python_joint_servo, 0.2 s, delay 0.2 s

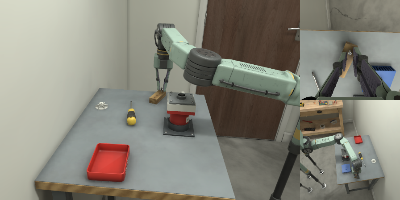R joints 3 99 86 82 82 96 12, 637 -410 54, 1 1 -100, -99 15 0, 15. Torso joints 584. Base. Camera 804 616 473, -10 -90 -43, -99 9 4
arm.servo_j([0.060, 1.725, 1.495, 1.435, 1.433, 1.672, 0.216])
arm.gripper.move(0.015)
torso.move(0.584)
base.move(0.000, 0.000, 0.000)

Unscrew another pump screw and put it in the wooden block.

arm.servo_j([0.046, 1.753, 1.467, 1.442, 1.408, 1.702, 0.277])
